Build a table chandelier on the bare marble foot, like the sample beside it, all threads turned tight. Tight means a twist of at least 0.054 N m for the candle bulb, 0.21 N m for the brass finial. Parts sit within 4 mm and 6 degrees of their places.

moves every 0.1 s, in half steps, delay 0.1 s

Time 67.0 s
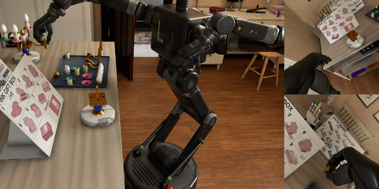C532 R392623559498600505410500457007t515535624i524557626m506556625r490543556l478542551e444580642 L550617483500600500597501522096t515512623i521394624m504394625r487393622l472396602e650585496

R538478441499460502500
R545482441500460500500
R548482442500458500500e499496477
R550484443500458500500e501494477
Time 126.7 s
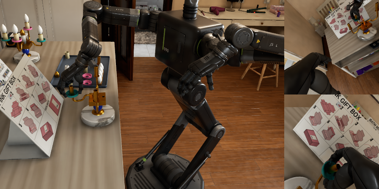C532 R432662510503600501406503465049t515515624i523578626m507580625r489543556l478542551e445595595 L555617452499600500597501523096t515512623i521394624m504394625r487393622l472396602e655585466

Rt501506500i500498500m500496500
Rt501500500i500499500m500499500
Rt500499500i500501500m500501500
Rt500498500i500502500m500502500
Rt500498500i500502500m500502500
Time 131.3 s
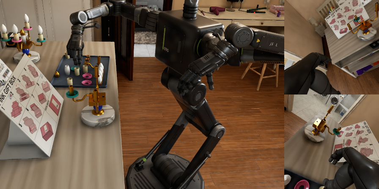C532 R428655581500600500503500400048t515515624i524578625m506579625r490540566l479539560e473603664 L555617453499600500597501523096t515512623i521394624m504394625r487393622l472396602e655585466

R492524580500458500500
R492526580500458500500
R493526578502458501500
R493528578502458501500
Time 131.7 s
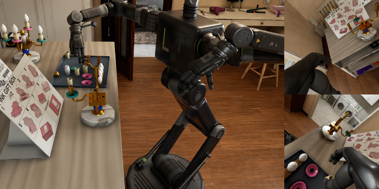C532 R426660597500600500531499405048t515515624i524578625m506579625r490540566l479539560e475604666 L555617453499600500597501523096t515512623i521394624m504394625r487393622l472396602e655585466

R493530578500458500500
R493532578500460500500
R493534578500460500500
R492536575502460501500
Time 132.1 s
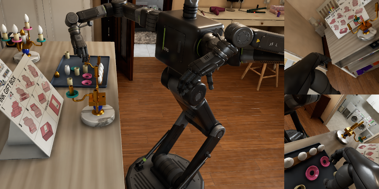C532 R425666613500600499556499417048t515515624i524578625m506579625r490540566l479539560e474604665 L555617453499600500597501523096t515512623i521394624m504394625r487393622l472396602e655585466

R494538570502462501500
R496536551502472501500
R497534535501482498500
R497520516500490500500
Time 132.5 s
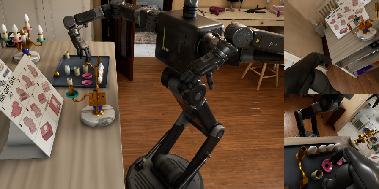C532 R424674626500600499573500432048t515515624i524578625m506579625r490540566l479539560e472605663 L555617453499600500597501523096t515512623i521394624m504394625r487393622l472396602e655585466

hold
hold
hold
hold
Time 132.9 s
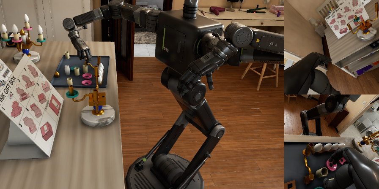C532 R424676628500600499575500434048t515515624i524578625m506579625r490540566l479539560e472605663 L555617453499600500597501523096t515512623i521394624m504394625r487393622l472396602e655585466

hold
R498498493
hold
hold
hold
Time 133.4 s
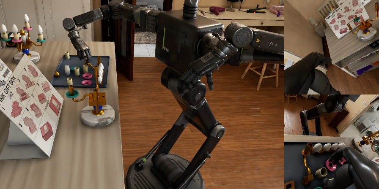C532 R424676627500600499575500434048t515515624i524578625m506579625r490540566l479539560e471605663 L555617453499600500597501523096t515512623i521394624m504394625r487393622l472396602e655585466

R502516501503500499500
R506532502
R506546502
R502548501
R498542499
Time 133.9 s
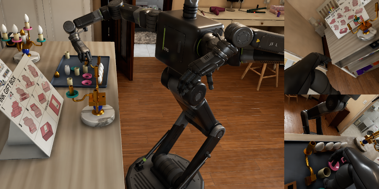C532 R425682628501600500575500434048t515515624i524578625m506579625r490540566l479539560e470607661 L555617453499600500597501523096t515512623i521394624m504394625r487393622l472396602e655585466

R498528499
R501514498
hold
R499500497
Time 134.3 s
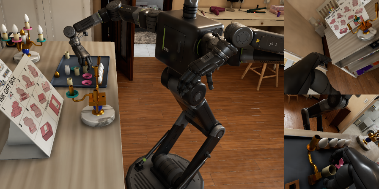C532 R425688628501600500575500434048t515515624i524578625m506579625r490540566l479539560e469608660 L555617453499600500597501523096t515512623i521394624m504394625r487393622l472396602e655585466

hold
hold
Rt500506500i500495500m500495500
Rt500511500i500489500m500489500
Rt500512500i500488500m500489500
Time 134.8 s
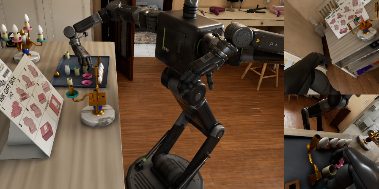C532 R425688628500600500575500434043t515518624i524575625m506576625r490540566l479539560e469608660 L555617453499600500597501523096t515512623i521394624m504394625r487393622l472396602e655585466

Rt500511500i500489500m500488500
Rt501500500i500499500m500499500
Rt501504499i499498499m500498499r500500499l500501499
Rt501509497i499497499m500497498r500500497l500500497
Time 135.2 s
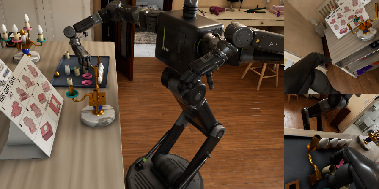C532 R425688628500600500575500434025t515526625i524565625m506567625r490540566l479539559e469608660 L555617453499600500597501523096t515512623i521394624m504394625r487393622l472396602e655585466

Rt500512497i499494499m500494498
R499490496t500510498r500500497l501500497
R501476492t500505499i500497499m500495499r500500497
R500460475500504500500l501501498
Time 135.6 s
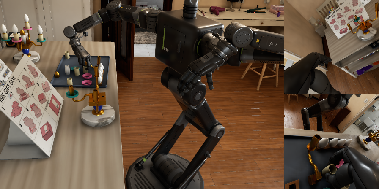C532 R425687628500600500575500434021t515529624i523564625m507566625r490540562l479539556e469607661 L555617453499600500597501523096t515512623i521394624m504394625r487393622l472396602e655585466

R502452450502508501500r500500497l500501498
R502446425502512501500m499496499l500500498
R504446406501516498500r500501497l500500498
R503446398501518498500
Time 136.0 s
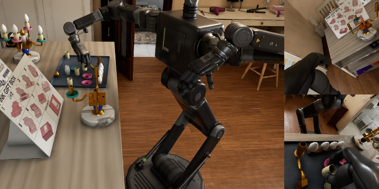C532 R426677617500600501571501430022t515528624i524564625m506566625r490540559l479540553e470606661 L555617453499600500597501523096t515512623i521394624m504394625r487393622l472396602e655585466

R504450394500518500500
R504450392500518500500r500501498l500501499
R506454394500520500500e477488480
R504454392498520499500r500501499l500501499e473484472
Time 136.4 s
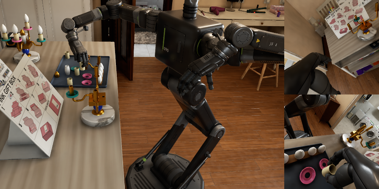C532 R427667596501600501562501422022t515528624i524564625m506566625r490542557l478540552e466605657 L555617453499600500597501523096t515512623i521394624m504394625r487393622l472396602e655585466

R504454392499518497500t501507499r500501499l500501499
R504456392501518498500t501506499
R504458392500518500500
R504458392500520500500
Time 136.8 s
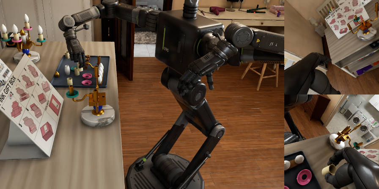C532 R428659575502600502551501414022t516528624i524564625m506565625r490542556l478542551e460602650 L555617453499600500597501523096t515512623i521394624m504394625r487393622l472396602e655585466

R504458392500520500500
R503458391500520500500e467478441
R503460389500518500500e467476436
R504460392498518499500e470472433
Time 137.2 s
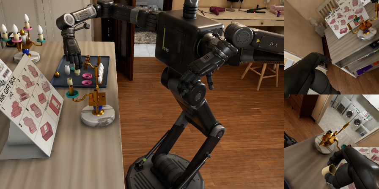C532 R429651554502600502539501408022t516528624i524564625m506565625r490543556l478542551e453598638 L555617453499600500597501523096t515512623i521394624m504394625r487393622l472396602e655585466

R505462390498518499500
R504462392500520500500
R504462392500520500500
R504464394500520500500
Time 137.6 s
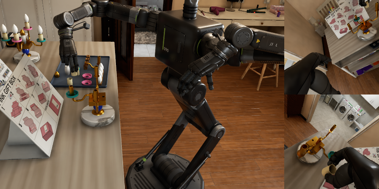C532 R430643532503600502527501404022t516528624i524564625m506565625r490543556l478542551e448593623 L555617453500600500597501523096t515512623i521394624m504394625r487393622l472396602e655585466

R504468400498518499500t499507498e487470418
R503476415498514499500
R502486437500512500500
R501494460t500506499
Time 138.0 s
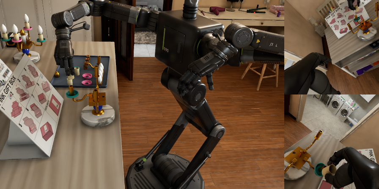C532 R431637513503600501516501401022t515528624i524564625m506566625r490543556l478542551e446589608 L555617452499600500597501523096t515512623i521394624m504394625r487393622l472396602e655585466

hold
hold
R499498504
hold
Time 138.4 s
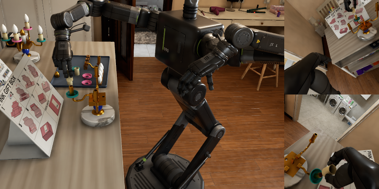C532 R431637509503600501514501401022t515528624i524564625m506566625r490543556l478542551e446588606 L555617452499600500597501523096t515512623i521394624m504394625r487393622l472396602e655585466

hold
hold
R499500504
hold
hold
